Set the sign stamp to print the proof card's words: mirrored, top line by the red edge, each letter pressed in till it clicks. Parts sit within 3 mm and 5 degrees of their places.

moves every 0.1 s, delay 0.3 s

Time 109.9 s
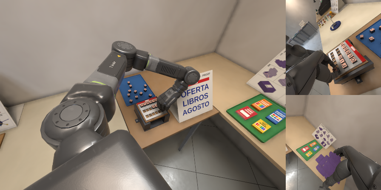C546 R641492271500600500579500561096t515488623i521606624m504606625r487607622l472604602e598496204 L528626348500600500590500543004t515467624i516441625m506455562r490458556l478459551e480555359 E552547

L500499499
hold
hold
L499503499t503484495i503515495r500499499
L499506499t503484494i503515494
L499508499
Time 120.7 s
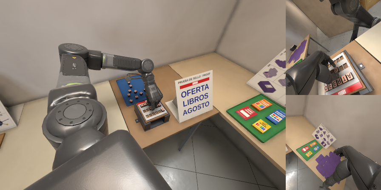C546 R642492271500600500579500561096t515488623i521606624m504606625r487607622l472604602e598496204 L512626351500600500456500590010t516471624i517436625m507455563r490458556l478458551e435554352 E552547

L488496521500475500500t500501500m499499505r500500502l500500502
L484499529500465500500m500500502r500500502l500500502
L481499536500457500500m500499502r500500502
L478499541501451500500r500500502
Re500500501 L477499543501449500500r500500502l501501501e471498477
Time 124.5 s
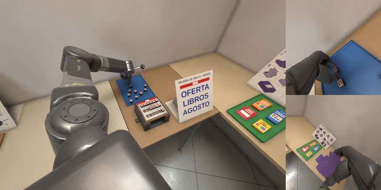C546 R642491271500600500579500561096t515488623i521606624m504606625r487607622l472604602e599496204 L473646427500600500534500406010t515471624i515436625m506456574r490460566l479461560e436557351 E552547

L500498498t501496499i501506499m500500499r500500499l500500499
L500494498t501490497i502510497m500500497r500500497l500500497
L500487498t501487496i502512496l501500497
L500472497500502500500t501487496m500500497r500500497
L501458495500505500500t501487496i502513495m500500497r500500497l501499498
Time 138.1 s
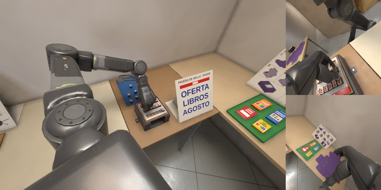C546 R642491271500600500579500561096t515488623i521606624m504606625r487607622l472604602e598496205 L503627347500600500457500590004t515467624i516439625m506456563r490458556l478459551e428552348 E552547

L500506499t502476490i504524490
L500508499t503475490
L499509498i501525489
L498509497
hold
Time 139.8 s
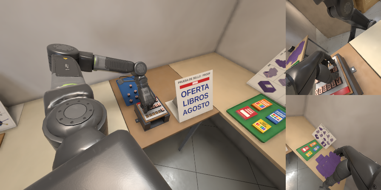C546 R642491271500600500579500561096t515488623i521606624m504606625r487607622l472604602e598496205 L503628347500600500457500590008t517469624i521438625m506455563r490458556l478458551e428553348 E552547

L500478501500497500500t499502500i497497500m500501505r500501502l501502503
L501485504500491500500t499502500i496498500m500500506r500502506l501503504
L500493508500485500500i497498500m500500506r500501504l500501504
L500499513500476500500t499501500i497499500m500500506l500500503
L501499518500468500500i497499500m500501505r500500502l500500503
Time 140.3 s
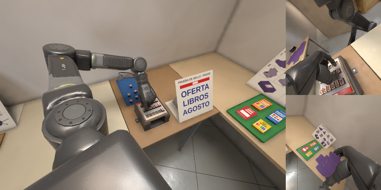C546 R642491271500600500579500561096t515488623i521606624m504606625r487607622l472604602e598496205 L503621347500600500455500589012t516472624i521435626m506456565r490458557l478459552e426552347 E552547

L501499522501461500500
L501499526501455500500r500500502
Re501500500 L501499528501451500500r500500502l501500501e480499483
L501499529500450500500r500500502l501500501
L502498527501453499500r500500502
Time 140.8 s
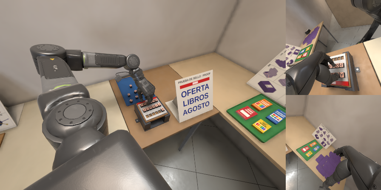C546 R642491271500600500579500561096t515488623i521606624m504606625r487607622l472604602e598496205 L503620355500600500420500561014t515474624i516433625m506457574r490459563l478460558e419550342 E552547

L501499524500458499500
L502498522501461500500
L502499522500461500500
L503499522500460500500
L502499524500458500500
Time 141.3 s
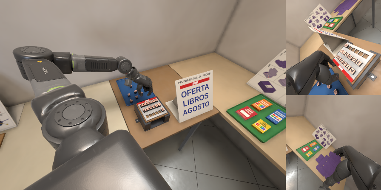C546 R642491271500600500579500561096t515488623i521606624m504606625r487607622l472604602e599497204 L504620368499600500401499489014t515474624i515433625m506457574r490459565l479460559e413549336 E552547

L502498526501455500500
L502498527501452500500
L502499529501450501500
L502500530500449501500
L501503530500448501500e545507528
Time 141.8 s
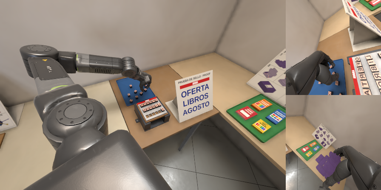C546 R642491271500600500579500561096t515488623i521606624m504606625r487607622l472604602e599497205 L504620382500600499437499422014t515474624i515433625m506457574r490459566l479460559e417550340 E552547

L501510528500450501500e548507525
L501518527501453501500e550508522
L501528523500459501500e549510518
L501534518500467501500
L500534512500476501500
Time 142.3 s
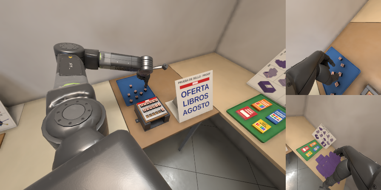C546 R642492271500600500579500561096t515488623i521606624m504606625r487607622l472604602e599497204 L505622397500600499519499402014t515474624i515433625m506457574r490459566l479460559e435553352 E552547

L499531507501484501500
L499522503501492500500
L500513500
L500504499500499500500
hold
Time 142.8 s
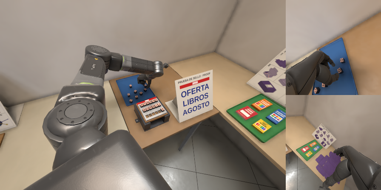C546 R642491271500600500579500561096t515488623i521606624m504606625r487607622l472604602e598496204 L505638406500600499567500425014t515474624i515433625m506457574r490459566l479460559e455559357 E552547

hold
hold
hold
hold
hold
L500501499501500499500
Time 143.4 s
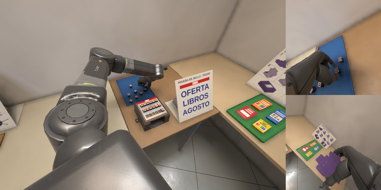C546 R642491271500600500579500561096t515488623i521606624m504606625r487607622l472604602e598496204 L505642406500600499569500427014t515474624i515433625m506457574r490459566l479460559e457561358 E552547

L500504498
L500506498
L500506499t500498500i500503500
L500505499t500496500i500505500
Li500505500
L500500498t499496500i500506500
hold
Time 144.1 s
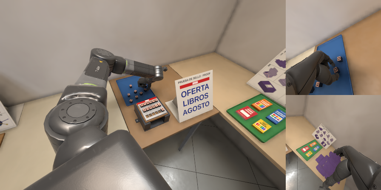C546 R642491271500600500579500561096t515488623i521606624m504606625r487607622l472604602e598496204 L505644406500600500569500428014t515474624i515433625m506457574r490459566l479460559e458562358 E552547

Lt500499501i500501500
L500498499t501496499i501506498
L500494499t501491497i502511496m500500497r500500497l500500498
L500487497t501486495i502515495
L503472489500502500500i502513496m500500497r500500497l501500497
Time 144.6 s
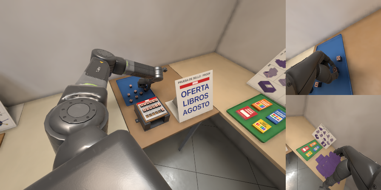C546 R642491271500600500579500561096t515488623i521606624m504606625r487607622l472604602e598496204 L505646406500600500569500428007t515469625i515439626m506457574r490459566l479460559e458562358 E552547

L506459478500504500500i502513496m500500497r500500497
L513449457500507500500i502514495m500500497l501499498e485480499
L519449438500509500500m500500497r500500497l500500498
L523459426500511500500
L524474423500512500500t502487496m500500497r500499497l500500498
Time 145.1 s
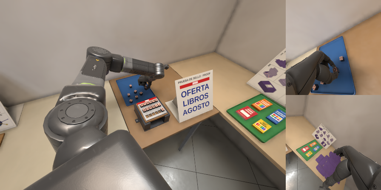C546 R642491271500600500579500561096t515488623i521606624m504606625r487607622l472604602e598496204 L507636402500600500567500426005t515468624i516440625m507456570r490459562l479460556e454559357 E552547

L524489423499512501500
L524499424499512501500m500500497r500499498l500499498e531505506
L520505434499510501500e535507505
L516507447499508500500m500499498r500499498l500499498e532508503
L509506466499505500500
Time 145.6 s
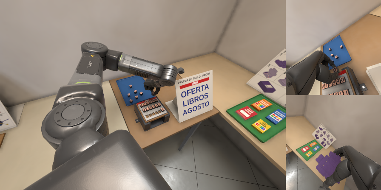C546 R642492271500600500579500561096t515488623i521606624m504606625r487607622l472604602e599497205 L516619372501600501554500416005t515468624i516441625m507456566r490459558l479460553e454555358 E552547

L504504485
hold
L500501499
L499500499
hold
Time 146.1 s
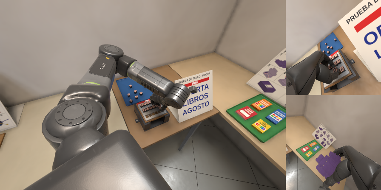C546 R642492271500600500579500561096t515488623i521606624m504606625r487607622l472604602e598497205 L524622346500600501541500409005t515468624i516441625m507455563r490458556l478459551e467559359 E552547

hold
hold
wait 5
L499499500
hold
hold
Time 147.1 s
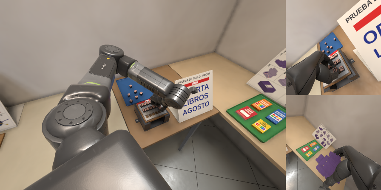C546 R642492271500600500579500561096t515488623i521606624m504606625r487607622l472604602e598497205 L524622346500600500541500409005t515468624i516441625m507455563r490458556l478459551e467559359 E552547

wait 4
L499501499500499500500
L499504499500498500500
L499506499
L499507499
L499506499
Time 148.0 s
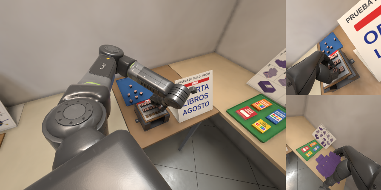C546 R642492271500600500579500561096t515488623i521606624m504606625r487607622l472604602e598497205 L524622346500600500542500409005t515468624i516441625m507455563r490458556l478459551e467559359 E552547

L499504499
L500503499
L500503499
hold
hold
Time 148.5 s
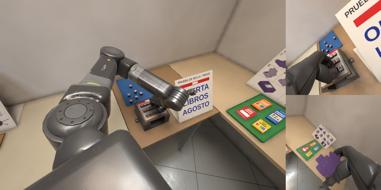C546 R642492271500600500579500561096t515488623i521606624m504606625r487607622l472604602e598497205 L524626346500600500543500410005t515468624i516441625m507455563r490458556l478459551e467560359 E552547

hold
L500502498t502481493i503519492r499499500
L499506498t503479493i504520492
L499509499i504521491
L500508499t503478492
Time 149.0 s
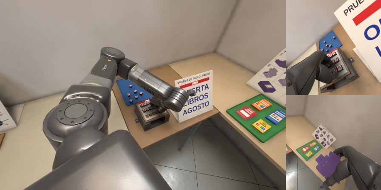C546 R642492271500600500579500561096t515488623i521606624m504606625r487607622l472604602e598497205 L524627346500600500543500410005t515468624i516441625m507455563r490458556l478459551e468561359 E552547

L500508499t502479492
hold
Lt503478492i503522491
Lt502477492i503524490m500500499
Li504525489
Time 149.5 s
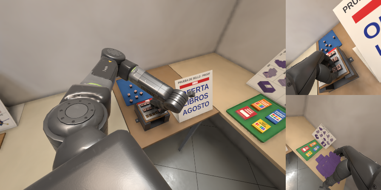C546 R642491271500600500579500561096t515488623i521606624m504606625r487607622l472604602e599497205 L524629347501600501543500410005t515468623i517441625m507455563r490457556l478459551e468562359 E552547

L499505499t501488497i501513496
L499502499t500500499i499500500m500500501
L499500499t501501500i501499500
L499499499t501501500i501499500
L499498499t500501500i500498500
L499497499t500502500i500498500
L500493499i500498500
L500488499
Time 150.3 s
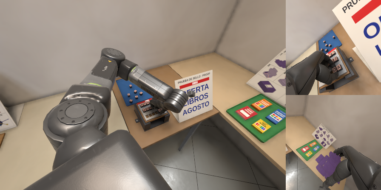C546 R642492271500600500579500561096t515488623i521606624m504606625r487607622l472604602e598497205 L524629346500600500543500410008t515470624i516439625m507455563r490457556l478459551e468562359 E552547

L498482502t500502500i499496500m500501504r500501502l501502502
L493479508m500500506r500502506l501502505
L485481523t500501501m500500506r500501504l500501504e474485499
L476489541500501500500t500501501m500500502r501503504l500500503e456485496
L471498557500502500500m499500502r500502504e448487492
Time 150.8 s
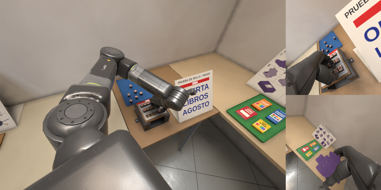C546 R642492271500600500579500561096t515488623i521606624m504606625r487607622l472604602e598497205 L524625347500600500543500410011t515472624i516436625m507455564r490457556l478459551e467560359 E552547

L470503567m499500502l501500502
L474509572501502500500r500500502
L479518574501502500500m500500502r500499502l500500502
L485527574501502500500m500500502l500500502
L490533575501502500500m500500502
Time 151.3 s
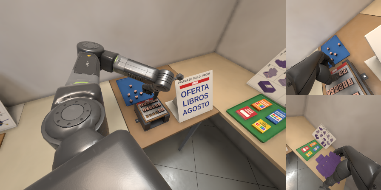C546 R641491271500600500579500561096t515488623i521606624m504606625r487607622l472604602e599497204 L513621369500600499541499409014t515474625i516433625m506456571r490461564l478461556e447554356 E552547

L495534569501502500500e521509506
L499531557501502500500m500500501e527510507
L502523538e523509505
L502514518e515507503
L501506505
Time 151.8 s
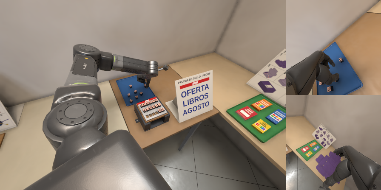C546 R642492271500600500579500561096t515488623i521606624m504606625r487607622l472604602e599497204 L505633404500600499538499408014t515474625i516433625m506456573r490460566l478461559e446557356 E552547

hold
hold
hold
hold
L501499499
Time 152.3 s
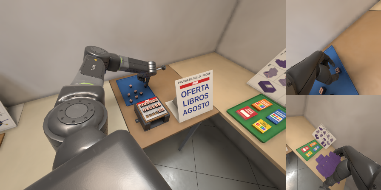C546 R642491271500600500579500561096t515488623i521606624m504606625r487607622l472604602e598496204 L505642418500600499537500407014t515474625i516433625m506456574r490460566l478461559e453559357 E552547

hold
hold
hold
hold
hold
